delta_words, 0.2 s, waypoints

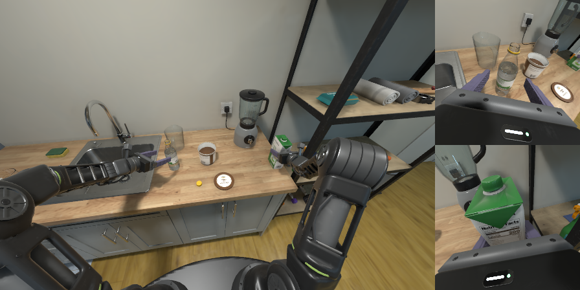R 360 597 630, -11 43 90, 99 1 12, 59. L -295 547 534, 44 46 77, 87 0 -49, 91. Camera 698, 0 66 75, 100 0 0

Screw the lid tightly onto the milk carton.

R left 1 down 3 near 1 tipright 1 open 29 L right 0 tipaway 0
